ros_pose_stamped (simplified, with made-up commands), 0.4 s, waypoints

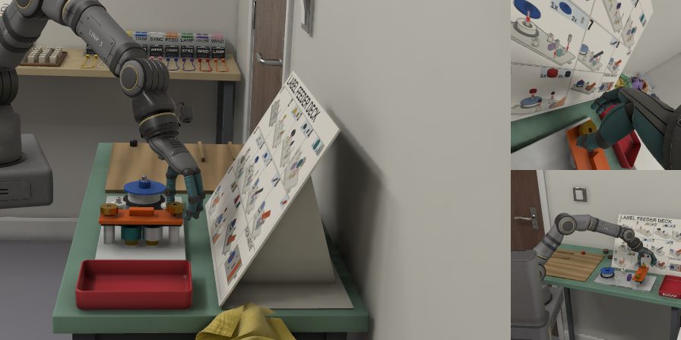R 321 -518 79, 0 1 -100, 26 -96 -1, 49, tips 12 7 104, 20 68 106, 5 69 106. Base. Camera -42 -1750 541, 35 89 -29, 93 -35 5
pose: {position: {x: 0.3207, y: -0.5178, z: 0.0794}, orientation: {x: -0.991, y: -0.133, z: 0.001, w: 0.003}}
gripper: {position: 0.0494}
thumb: {thumb_x: 0.0116, thumb_y: 0.0065, thumb_z: 0.1044}
index: {index_x: 0.0201, index_y: 0.0681, index_z: 0.1056}
middle: {middle_x: 0.0048, middle_y: 0.0691, middle_z: 0.1058}
base: {forward: 0.0000, left: 0.0000, turn_left: 0.000}

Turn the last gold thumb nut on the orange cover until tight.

pose: {position: {x: 0.3303, y: -0.5492, z: 0.0794}, orientation: {x: -0.991, y: -0.133, z: 0.001, w: 0.001}}
gripper: {position: 0.0444}
thumb: {thumb_x: 0.0129, thumb_y: 0.0119, thumb_z: 0.1044}
index: {index_x: 0.0201, index_y: 0.0683, index_z: 0.1056}
middle: {middle_x: 0.0048, middle_y: 0.0691, middle_z: 0.1057}
base: {forward: 0.0000, left: 0.0001, turn_left: 0.000}
